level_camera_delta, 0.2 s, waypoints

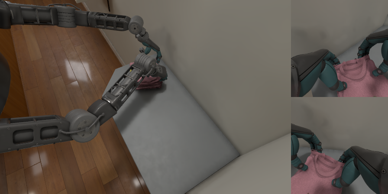R 67 721 595, -23 92 31, 97 18 18, 52, tips 15 13 125, 21 80 126, 4 81 125, -13 81 122. L 52 720 695, -9 92 -38, -97 -17 -18, 52, tips 15 -13 124, 21 -80 125, 4 -81 126, -12 -81 122. Base. Camera 816, 2 85 53, 100 -2 0

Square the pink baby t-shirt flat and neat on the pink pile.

R503500501501500496499t500500500i500500500m500500500r500500500 L504500500501500496500t500500500i500499500m500500500r499500500 B500500500
